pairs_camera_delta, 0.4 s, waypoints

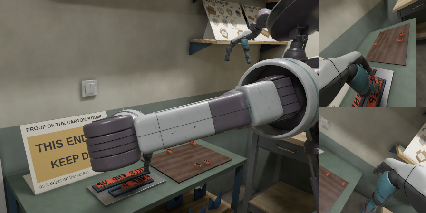R 437 -264 1544, -5 96 26, -66 -23 71, 119, tips 21 -14 152, 30 130 154, 6 130 155. L -55 262 1236, -4 96 26, -8 26 -96, 15, tips 22 -34 153, 23 -83 154, 9 -55 79. Base. Camera 1500, 4 -96 -26

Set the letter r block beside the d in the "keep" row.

R: position x=+0 y=+0 z=+0 rotation rx=+0.1 ry=+0.1 rz=-0.1 | L: position x=-91 y=+34 z=-56 rotation rx=+1.6 ry=-32.4 rz=-8.5 grip=-15 thumb thumb_x=+1 thumb_y=-9 thumb_z=-2 index index_x=+1 index_y=+8 index_z=-2 middle middle_x=+0 middle_y=+1 middle_z=+1 | base forward=+0 left=+0 turn_left=+0.0
